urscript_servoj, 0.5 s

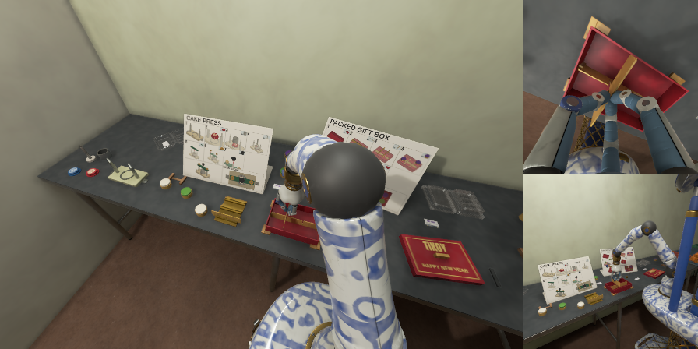R joints -47 29 -24 110 17 44 104, 443 207 89, 0 1 -100, 1 -100 -1, 0, tips 0 -9 146, 6 4 145, -5 3 145. Torso joints 509. Base. Camera 16 176 733, 65 21 -73, 31 -95 0
servoj([-0.8219, 0.5092, -0.4103, 1.9128, 0.2904, 0.7746, 1.8119])
rq_move(255)
set_thumb([0.000, -0.009, 0.146])
set_index([0.006, 0.004, 0.145])
set_middle([-0.005, 0.003, 0.145])
set_torso([0.509])
set_base([0.000, 0.000, 0.0000])

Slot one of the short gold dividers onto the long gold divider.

servoj([-0.8255, 0.5190, -0.4058, 1.9513, 0.2967, 0.7053, 1.8074])
rq_move(245)
set_thumb([0.000, 0.005, 0.137])
set_index([-0.011, -0.007, 0.133])
set_middle([0.013, -0.007, 0.132])
